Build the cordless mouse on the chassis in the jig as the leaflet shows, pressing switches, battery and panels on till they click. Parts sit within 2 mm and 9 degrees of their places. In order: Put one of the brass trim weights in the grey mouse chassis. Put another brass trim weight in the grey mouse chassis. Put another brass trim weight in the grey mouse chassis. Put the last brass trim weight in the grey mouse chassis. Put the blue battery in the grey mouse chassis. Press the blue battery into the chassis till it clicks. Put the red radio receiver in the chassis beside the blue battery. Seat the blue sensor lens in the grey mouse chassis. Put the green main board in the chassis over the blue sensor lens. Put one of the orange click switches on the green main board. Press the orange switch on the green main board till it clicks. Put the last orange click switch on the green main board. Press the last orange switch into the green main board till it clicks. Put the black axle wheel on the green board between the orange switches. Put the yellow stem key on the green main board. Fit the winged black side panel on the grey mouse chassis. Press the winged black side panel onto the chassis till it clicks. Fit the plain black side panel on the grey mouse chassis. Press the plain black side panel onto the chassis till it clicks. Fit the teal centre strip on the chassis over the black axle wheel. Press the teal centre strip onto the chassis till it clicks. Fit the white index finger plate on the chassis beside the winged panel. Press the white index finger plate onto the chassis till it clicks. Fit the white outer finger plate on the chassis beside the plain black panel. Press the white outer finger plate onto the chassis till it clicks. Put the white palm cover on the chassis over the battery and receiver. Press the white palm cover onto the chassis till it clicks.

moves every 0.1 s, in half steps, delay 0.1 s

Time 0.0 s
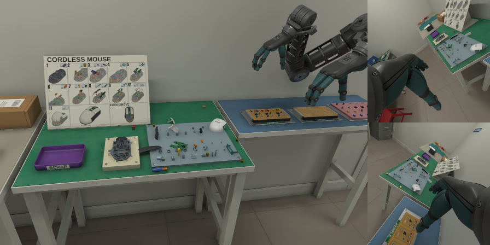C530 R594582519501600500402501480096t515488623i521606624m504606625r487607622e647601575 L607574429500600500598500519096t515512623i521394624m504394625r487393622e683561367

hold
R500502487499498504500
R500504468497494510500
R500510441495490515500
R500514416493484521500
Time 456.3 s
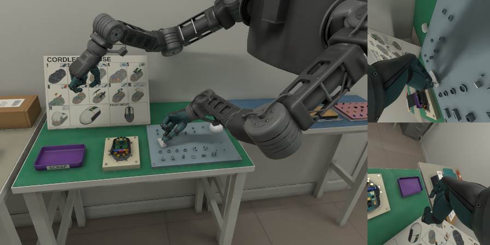C530 R421593465488594531430514430017t517525606i517570608m506543574r490541566e488567542 L488637461443569456547484413000t515461625i516446626m506456570r490460563e553574379

L500506500
hold
hold
hold
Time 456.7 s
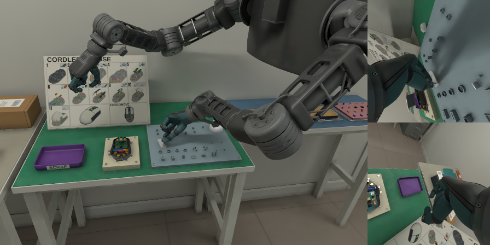C530 R421593465488594531430514430017t517525606i517570608m506543574r490541566e488567542 L488638461443569456547484413000t514461625i516446626m506456570r490460563e553574379

Lt500498499i500501499
Lt500501500i500501500
Lt500502500i500498500
Lt500504500i499496500
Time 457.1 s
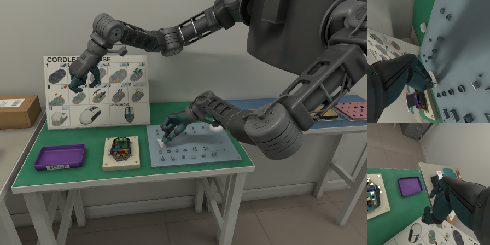C530 R421593465488594531430514430017t517525606i517570608m506543574r490541566e488567542 L488639461443569456547484413000t514462625i516445625m506456570r490460563e553574379

Lt500506500i499494500m500500501r500500501
Lt501504500m500500502r500500502
Li500497500m500500502
Lt501500500m500500502r500500502
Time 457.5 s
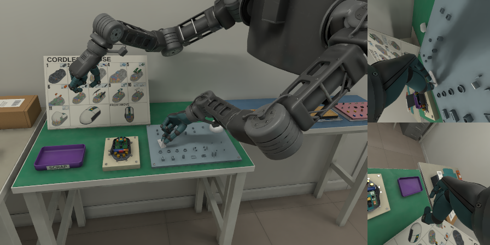C530 R421593465488594531430514430017t517525606i517570608m506543574r490541566e488567542 L488639461443569456547484413004t514467625i516440626m506456571r490460564e553574379

Lm500500502
hold
L499494502
L498484503
L497468505
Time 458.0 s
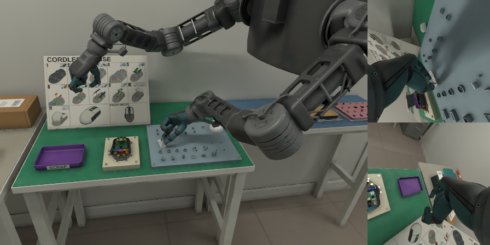C530 R421593465488594531430514430017t517525606i517570608m506543574r490541566e488567542 L488638461443569456547484413004t515467625i516439625m506456574r490460566e553574379

L497454505
L498458503
L499476502
Le494492498
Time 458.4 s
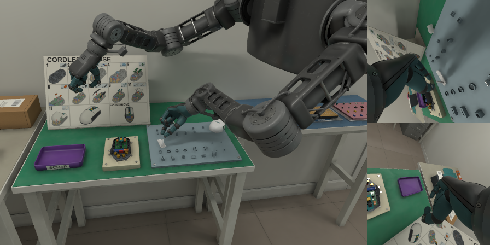C530 R421593465488594531430514430017t517525606i517570608m506543574r490541566e488567542 L488631462442569457547484413004t515467625i516439625m506456574r490460566e552572378

hold
hold
L496498500507498485500t500501500
L493494500513496468500
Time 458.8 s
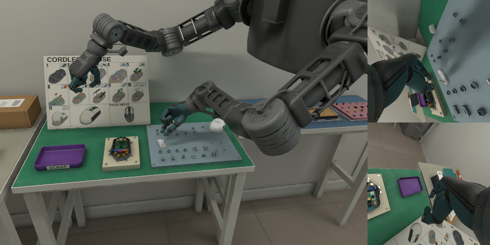C530 R421593465488594531430514430017t517525606i517570608m506543574r490541566e488567542 L488630462442569456547484413004t515467625i516439625m506456574r490460566e551571378

L483492496518494452500
L481492497522492443500
L477496495523490438500
L480500494524490437500
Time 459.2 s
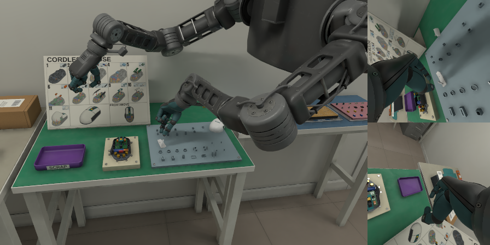C530 R421593465488594531430514430017t517525606i517570608m506543574r490541566e488567542 L486629462467587464545481413005t515468625i516439625m506456574r490460566e548567378

L480506494524490437500
L483510494523490438500
L489512495519492448500
L492510497515494462500
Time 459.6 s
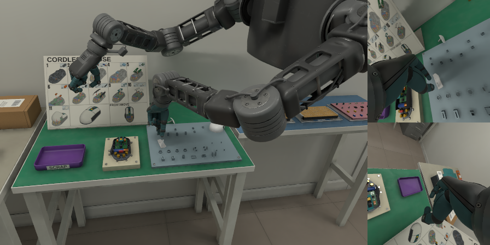C530 R421593465488594531430514430017t517525606i517570608m506543574r490541566e488567542 L483630462504597476543477413005t515468625i516439625m506456574r490460566e544565383

R500500500 L498506499508498479500
hold
hold
hold
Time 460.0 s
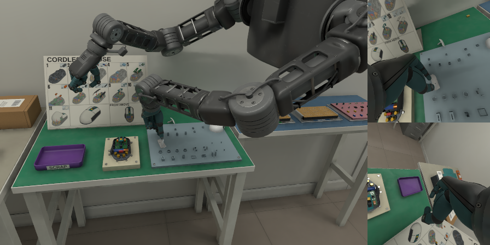C530 R421593465488594531430514430017t517525606i517570608m506543574r490541566e488567542 L483632461527595486540475412005t515468625i516439625m506456574r490460566e543566387

L506506499
L510514499500498500500
L514524497
L510530495
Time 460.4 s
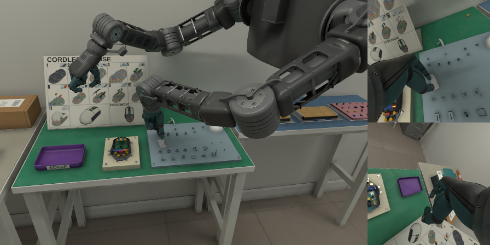C530 R421593465488594531430514430017t517525606i517570608m506543574r490541566e488567542 L484633461527595486540475412005t515468625i516439625m506456574r490460566e543566387

L506528494e503504499
L502522494
L500512496
L501506498
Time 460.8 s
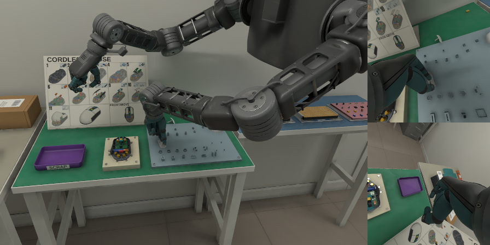C530 R421593465488594531430514430017t517525606i517570608m506543574r490541566e488567542 L486638461527595486540475412005t515468625i516439625m506456574r490460566e544568387

hold
hold
Lt500494500i500505500
hold
Lt500494500i500505500
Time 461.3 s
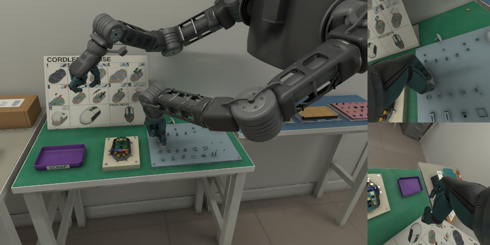C530 R421593465488594531430514430017t517525606i517570608m506543574r490541566e488567542 L486639460527595486540475412004t515467625i516440626m506456574r490460566e545568387

Lt500494500i501506500
Lt500494500i501505500
Lt500497499i500503499
Lt500497498i500503498m500500498r500500499
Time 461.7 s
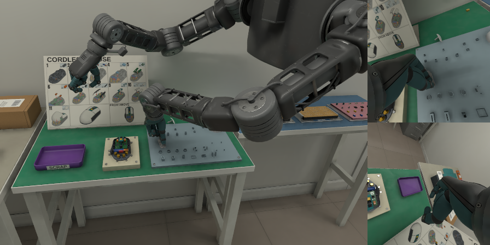C530 R421593465488594531430514430017t517525606i517570608m506543574r490541566e488567542 L486639460527595486540475412000t515461625i516445626m506456574r490460566e545568387

Lr500500498
Lm500500497r500500497
Lt501497499i500502499
R500500500496504495500 L499492502
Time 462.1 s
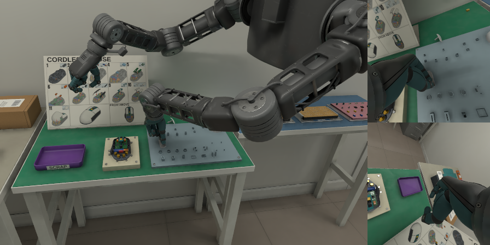C530 R421593465488594531430514430017t517525606i517570608m506543574r490541566e488567542 L486639460527595486540475412000t515461624i516445625m506456572r490460564e545568387

R500500500491510487500 L497480505
R501502498486514477500 L497464508504506512500
R506504494484518469500 L498454506511518531500
R514510490485520464500 L503450499518530547500
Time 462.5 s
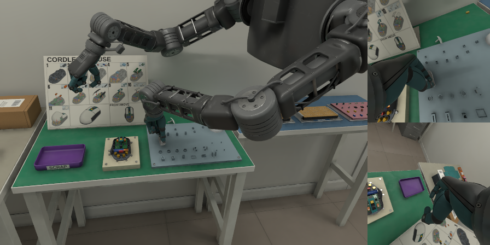C530 R421593465497597526427516433017t517525606i517570608m506543574r490541566e487567541 L485635461524596486540477411000t515461624i516445625m506456571r490460563e545567385

R520514487486522463500 L504454493519534552500
R526518486486522463500 L505462489516534553500
R532522483486522463500e502508482 L502468485513532554500
R537524479489522462500 L502474478510532556500
